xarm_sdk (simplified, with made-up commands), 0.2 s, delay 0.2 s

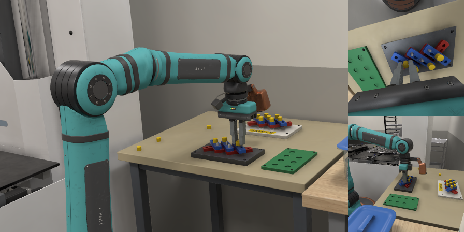R 649 45 56, 0 0 -100, -21 98 0, 15. Camera -495 -1001 549, 63 74 -25, 74 -66 -8
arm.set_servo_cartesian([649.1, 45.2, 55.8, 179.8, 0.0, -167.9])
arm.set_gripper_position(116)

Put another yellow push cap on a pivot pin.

arm.set_servo_cartesian([649.9, 45.4, 56.0, 179.8, 0.0, -167.9])
arm.set_gripper_position(232)
